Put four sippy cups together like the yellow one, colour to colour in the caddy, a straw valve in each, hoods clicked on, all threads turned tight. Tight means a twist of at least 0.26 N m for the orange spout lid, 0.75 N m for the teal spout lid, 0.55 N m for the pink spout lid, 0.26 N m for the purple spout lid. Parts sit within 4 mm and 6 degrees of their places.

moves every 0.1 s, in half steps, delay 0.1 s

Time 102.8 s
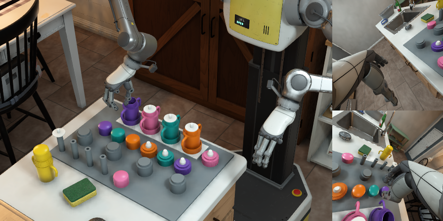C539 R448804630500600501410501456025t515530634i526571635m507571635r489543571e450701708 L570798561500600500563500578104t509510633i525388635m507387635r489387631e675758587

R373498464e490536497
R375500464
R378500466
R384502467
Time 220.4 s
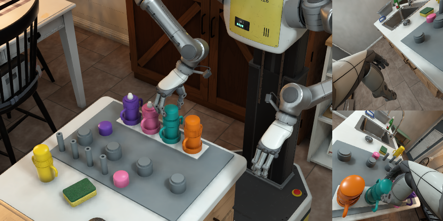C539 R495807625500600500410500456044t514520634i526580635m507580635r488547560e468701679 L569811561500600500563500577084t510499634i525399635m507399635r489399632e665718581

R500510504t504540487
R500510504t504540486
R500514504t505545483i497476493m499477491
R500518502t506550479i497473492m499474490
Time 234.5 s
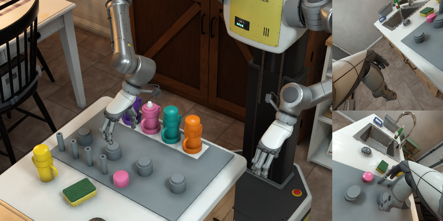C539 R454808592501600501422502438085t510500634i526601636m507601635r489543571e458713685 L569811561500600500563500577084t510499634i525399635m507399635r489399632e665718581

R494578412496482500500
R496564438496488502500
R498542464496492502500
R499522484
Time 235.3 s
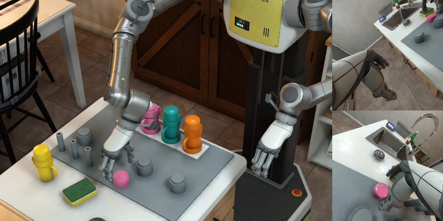C539 R452826572501600500430501428085t510500634i526601636m507601635r489543571e468737670 L569811561500600500563500577084t510499634i525399635m507399635r489399632e665718581

R500508502t500503500i500499500m500498500
R500520504t501506500i500496500m500495500
R500530504t501509501i500492500m500492500
R500534504t502511501i500490500m500490500
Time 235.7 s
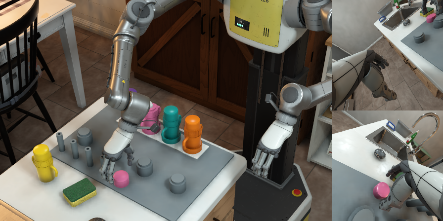C539 R452829572500600500430501428078t511504634i526599636m507598635r489543571e468739670 L569811561500600500563500577084t510499634i525399635m507399635r489399632e665718581

R500530504498500500500t502511500i500489500m500489500
R500518504t501509500i500489500m500489500
R502508506t501508500i500489500m500489500
Rt501509500i500489500m500489500
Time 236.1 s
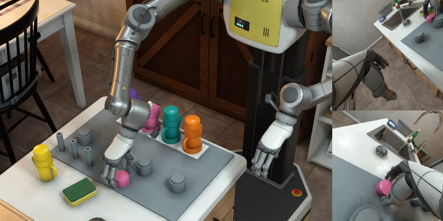C539 R452835572500600500430500428052t513517634i526585636m507584635r489543571e469744669 L569811561500600500563500577084t510499634i525399635m507399635r489399632e665718581

Rt502509500i500493500m500493500
Rt500508498i499496499m500496498
Rt503530492i498487497m499487495r500500498
R500496504t506549481i497476493m499477491r500500497
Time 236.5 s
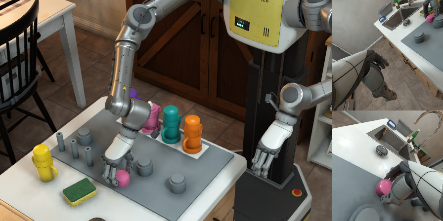C539 R452835572500600500430500428046t513518634i526580636m507580635r489543571e470744669 L569811561500600500563500577084t510499634i525399635m507399635r489399632e665718581

R500488504t506553477i497473491m499475489r500500497
R500472506t507553476i497469490m499472488r500500497
R505444518500502500500t507553476r500500497
R512416535500506500500t507553476m499472489r500500497
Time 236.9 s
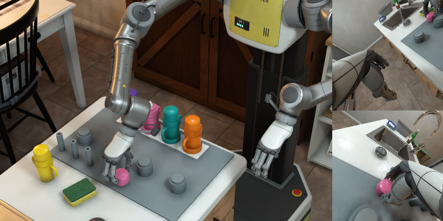C539 R453831573500600500430500428043t514521634i526580636m506579635r489544567e469742669 L569811561500600501563500577084t510499634i525399635m507399635r489399632e665718581

R524400571500512500500t507553476r500501497e470390538
R537396606502518500500t507553476r500501497
R542398626502522500500t507553476r500501497
R544408631502524498500t507553476
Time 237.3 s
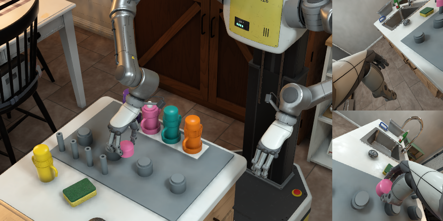C539 R458810589500600498423499436043t514521634i527579636m506579635r489545563e462718678 L569811561500600501563500577084t510499634i525399635m507399635r489399632e665718581

R546430633504524498500t506553476r500501498
R546452633504524500500t506553476
R544474631504526500500t506553476r500502499e495448546
R542490626504524498500t506553476e496464536
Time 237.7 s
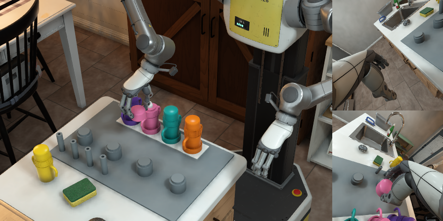C539 R468797617499600498413498450043t514521634i527579636m506579635r489546561e458698694 L569811561500600501563500577084t510499634i525399635m507399635r489399632e665718581

R537500608504520498500t506553476
R529506586504516500500t506553476
R518526557504510500500t506553476
R508544530504506500500t506553476
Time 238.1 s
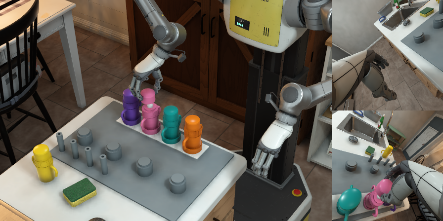C539 R476798637500600498407499462043t514521634i527579636m506579635r489547560e458693700 L569811561500600500563500577084t510499634i525399635m507399635r489399632e665718581

R503542512t506553476
R502528506t506553476
R500512504t506553476
R500502506t506553476
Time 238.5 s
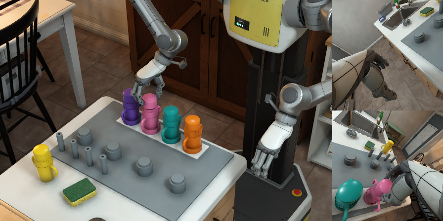C539 R476806639500600500407500464043t514521634i527579636m506579635r489547560e457698697 L569811560500600501563500577084t510499634i525399635m507399635r489399632e665718581

Rt506553476
Rt506553476
Rt506553476
R500502502t506553476m500473489
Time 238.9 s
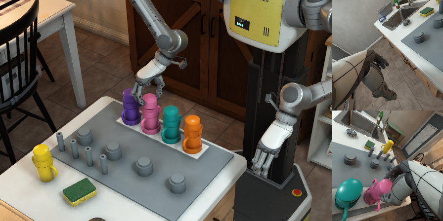C539 R476805640500600500407500464043t514521634i527579636m506579635r489547560e457698697 L569811561500600500563500577084t510499634i525399635m507399635r489399632e665718581

R500504502t506553476
R500506504t506553476
R500510504t506553476
R500510504t506553476
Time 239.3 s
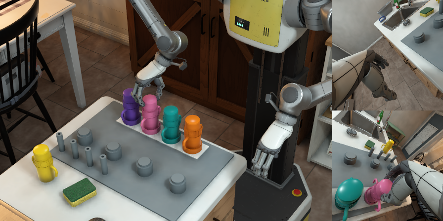C539 R476807639500600500407500464043t514521634i527579636m507579635r489547560e457699696 L569811561500600500563500577084t510499634i525399635m507399635r489399632e665718581

R500510502t506553476
R500510502t506553476
R500510504t506553476
R500514504500500498500t506553476
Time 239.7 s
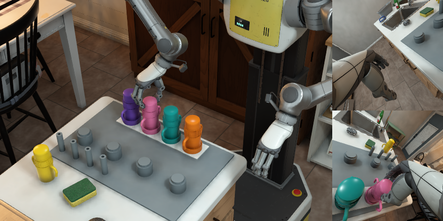C539 R476809639500600500407500464043t514521634i527579636m507579635r489547560e456700695 L569811561500600500563500577084t510499634i525399635m507399635r489399632e665718581

R498520504t506553476
R498524504t507553476m499472489
R500528504t507553476
R500530504t507553476
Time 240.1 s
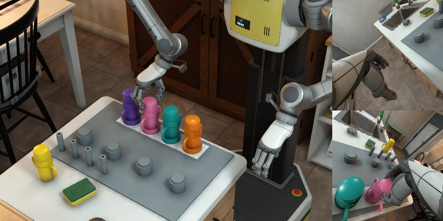C539 R476809639500600499407500464042t514521634i527579635m507579635r489547560e456701695 L570811561500600500563500577084t510499634i525399635m507399635r489399632e664718581

R498500502500500500500t507553476i496470491
Rt507553476
Rt507553476
Rt507553476
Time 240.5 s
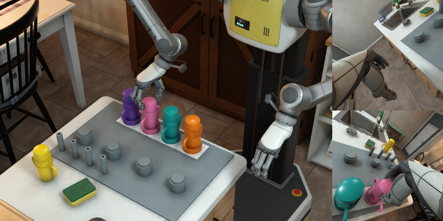C539 R476809639500600499407500464042t514521634i528579636m507579635r489547560e456701696 L569811560500600501563500577084t510499634i525399635m507399635r489399632e664718581

Rt507553476
Rt507553476
R500504504t507553476
R500500504t507553476
R502498504502500498500t507553476
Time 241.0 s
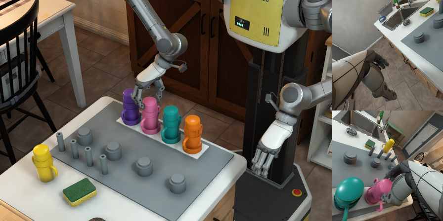C539 R476809639500600499407500464042t514521634i528579636m508579635r489547560e456701696 L569811561500600500563500577084t510499634i525399635m507399635r489399632e665718581

R502498504502504498500t507553476
R500498504500508500500t507553476
R500498504500508500500t507553476
Rt507553476i494471490m498472488
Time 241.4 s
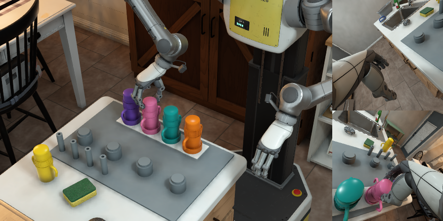C539 R476809639500600500405500468042t514521634i528579636m508579635r489547560e456701695 L569811561500600500563500577084t510499634i525399635m507399635r489399632e665718581

R500498504500500500500t508553476
Rt508553476
Rt508553476
Rt505542486i498477494m499479492
Rt501515497i499492499m500492498
Rt500499500i500501500m501500500
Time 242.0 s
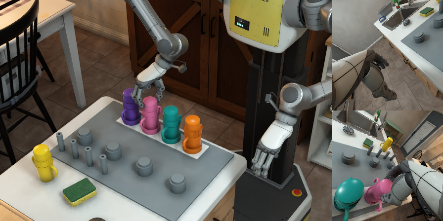C539 R476809639500600500405500468043t514521634i526579636m507579635r489547560e456701695 L569811561500600500563500577084t510499634i525399635m507399635r489399632e665718581

R500498504m500501500
Ri500501500
Rt500501500i500501500m500501500
R500496502t500499500i500503500m500502500
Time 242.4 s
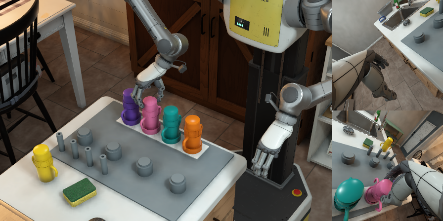C539 R476809639500600500405500468048t513518634i526581636m507581636r489547560e457701695 L569811561500600500563500577084t510499634i525399635m507399635r489399632e665718581

R500490502t499495500i499507500m500506500r500499503
R498478504t499493500i499509500m500509500r500497506
R496454506t499493500i500509500m500510500r500497507
R493430512t499493500i500509500m500510500r500498507
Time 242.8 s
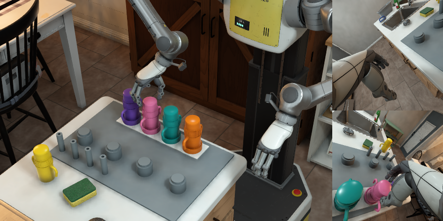C539 R476805639500600500405500468061t512512634i525590636m507589636r489545565e457699696 L569811561500600501563500577084t510499634i525399635m507399635r489399632e665718581

R476414534t499492500i500510500m500510500
R455410555t499491500i500510500m500510500r500500503
R437420574i500506500m500506500e482458627
R429434583i500501500m500502500r500500501e484472635
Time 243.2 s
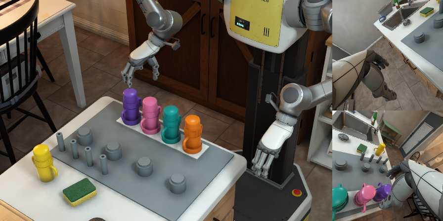C539 R469787647500600500405500468083t511503634i525602636m507601636r489543570e455689712 L569811561500600501563500577084t510499634i525399635m507399635r489399632e665718581

R439454574e487490617
R451472557m500499500
R470488534
R487496515
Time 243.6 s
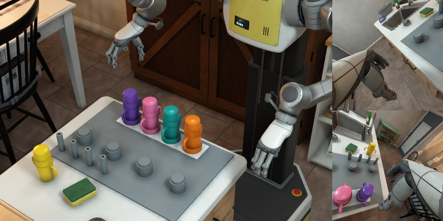C539 R457779662501600499405500468085t510501634i525602636m507602636r489543571e452685739 L569811561500600500563500577084t510499634i525399635m507399635r489399632e665718581

R496498504
hold
hold
hold
hold
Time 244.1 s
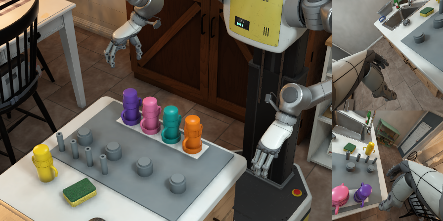C539 R456778662500600500405500468085t510501634i525602636m507601636r489543571e451686742 L569811561500600500563500577084t510499634i525399635m507399635r489399632e665718581

hold
hold
hold
hold
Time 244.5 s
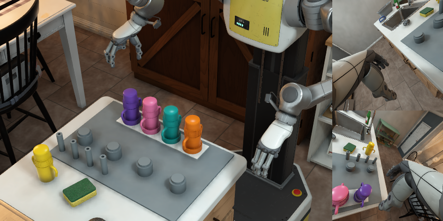C539 R456778662500600500405500468085t510501634i525602636m507601636r489543571e451686742 L569811561500600500563500577084t510499634i525399635m507399635r489399632e665718581

hold
hold
hold
hold
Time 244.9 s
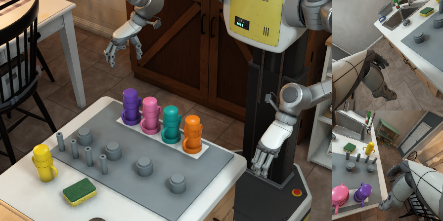C539 R456778662500600500405500468085t510501634i525602636m507601636r489543571e451686742 L569811561500600500563500577084t510499634i525399635m507399635r489399632e665718581

done
